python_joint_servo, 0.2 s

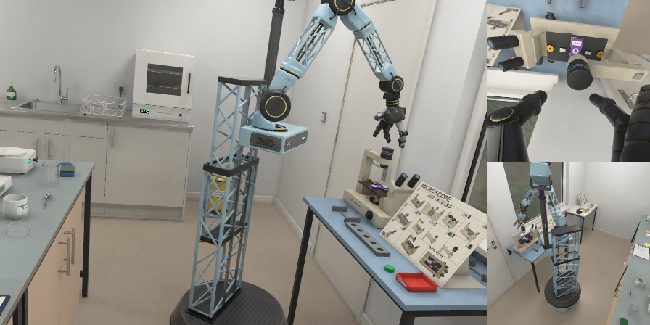R joints -29 19 10 118 -7 25 -86, 562 393 392, 24 20 -95, -64 77 -1, 79, tips 0 -53 176, 30 124 158, 0 49 178, -30 124 158. Torso joints 713. Base. Camera 669 -1648 683, -38 89 -25, 90 43 13
arm.servo_j([-0.510, 0.335, 0.176, 2.057, -0.125, 0.436, -1.496])
arm.gripper.move(0.079)
arm.move_thumb(0.000, -0.053, 0.176)
arm.move_index(0.030, 0.124, 0.158)
arm.move_middle(0.000, 0.049, 0.178)
arm.move_ring(-0.030, 0.124, 0.158)
torso.move(0.713)
base.move(0.000, 0.000, 0.000)

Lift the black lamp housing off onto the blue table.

arm.servo_j([-0.518, 0.331, 0.174, 2.064, -0.127, 0.433, -1.487])
arm.gripper.move(0.077)
arm.move_thumb(0.000, -0.051, 0.176)
arm.move_index(0.030, 0.125, 0.157)
arm.move_middle(0.000, 0.048, 0.178)
arm.move_ring(-0.030, 0.125, 0.157)
base.move(0.000, 0.000, 0.001)
